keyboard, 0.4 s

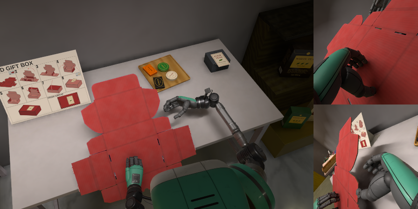R 82 1047 782, -72 21 -67, -68 -1 73, 55, tips 14 12 124, 21 82 126, 4 82 125, -12 82 122, -28 84 110. L -86 1158 534, -23 76 60, -14 59 -80, 64, tips 14 -6 124, 21 -85 125, 3 -84 125, -12 -86 122, -28 -89 109. Base. Camera 1174, 1 78 62, 100 -1 0

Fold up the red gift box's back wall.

R> a10 s4 L> x15 thumb 0 5 0 index 1 -3 1 middle 1 -1 0
